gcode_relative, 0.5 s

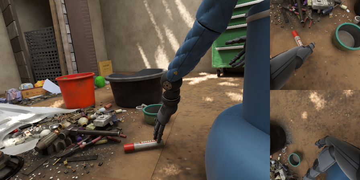R 484 -53 343, 11 91 -41, 24 -42 -88, 96, tips 17 -13 122, 29 106 123, 6 107 125, -18 107 121. L 350 272 92, 32 -61 -72, -10 -78 62, 27, tips 58 -103 74, 33 -140 100, 6 -154 101, -22 -144 97. Camera -244 457 398, 97 -5 -24, -7 -99 -10

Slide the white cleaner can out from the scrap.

T2 G91 G1 X0.0 Y0.0 Z0.0 A0.0 B0.0 C0.0 S26.8
T2 M100 (middle) 0.0 0.9 1.1
